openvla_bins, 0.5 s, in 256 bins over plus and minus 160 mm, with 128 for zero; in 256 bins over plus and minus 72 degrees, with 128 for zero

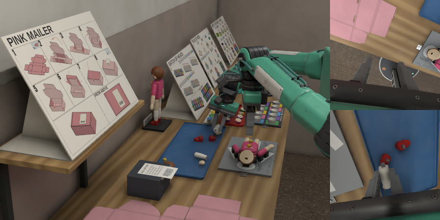R 214 70 1894, -23 89 40, -91 -34 23, 19. L 250 51 1374, -1 94 34, 11 -34 93, 54. Base. Camera 773, 1 -94 -34

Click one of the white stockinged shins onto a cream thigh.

212 144 93 129 124 126 0 128 128 128 128 128 128 124 128 128 128
